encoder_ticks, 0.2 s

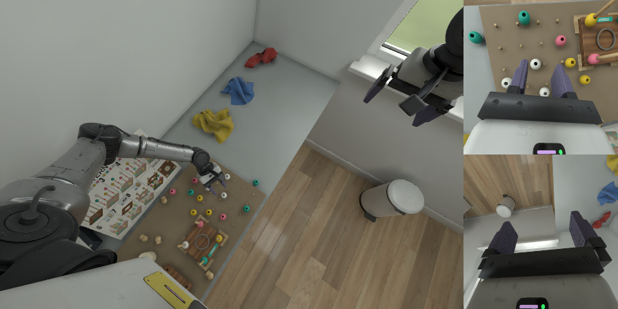R joints 97 23 -86 75 95 -98 53, 611 -109 1448, 0 0 -100, 0 100 0, 94. L joints 32 46 -83 85 104 -42 84, 332 190 947, -20 -65 -74, -96 29 0, 43. Torso joints 745. Base. Camera 207 32 1789, 31 21 -92, 56 -83 0
3156,2305,1069,2906,3128,930,2656,94,2407,2569,1104,3015,3231,1568,3007,43,745,0,0,2048

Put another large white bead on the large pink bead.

3155,2305,1069,2907,3127,931,2656,94,2414,2497,1129,2856,3302,1548,2928,43,746,0,0,2048
